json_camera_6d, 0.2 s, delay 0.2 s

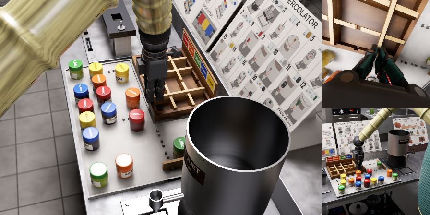R -21 -40 1167, -2 72 69, 28 67 -69, 7. Camera 842, 2 -72 -69
{"arm": {"position": [-0.021, -0.040, 1.167], "rotation": [0.960, -0.179, 0.215, 0.279, 0.671, -0.687], "gripper": 0.007}}

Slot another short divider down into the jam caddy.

{"arm": {"position": [-0.021, -0.035, 1.171], "rotation": [0.960, -0.180, 0.213, 0.278, 0.672, -0.686], "gripper": 0.000}}
